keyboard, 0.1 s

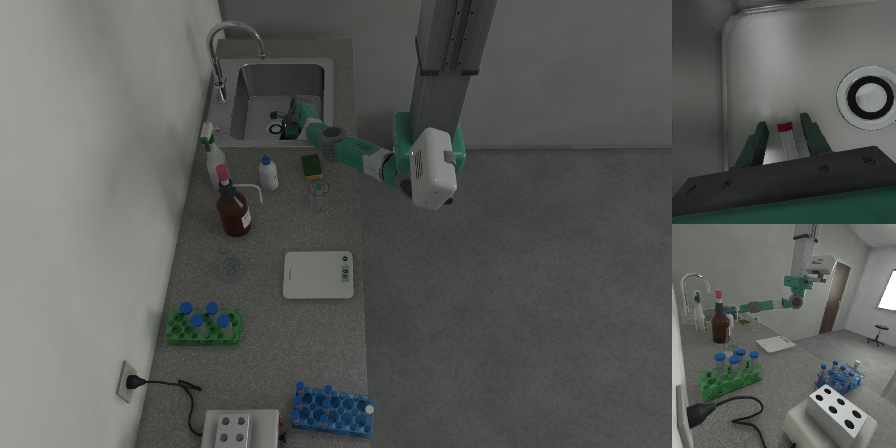R -229 1562 1490, -40 91 -8, -19 0 98, 45. Base. Camera 2329, 0 82 57, 100 0 0

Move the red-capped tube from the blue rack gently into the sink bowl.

> r1
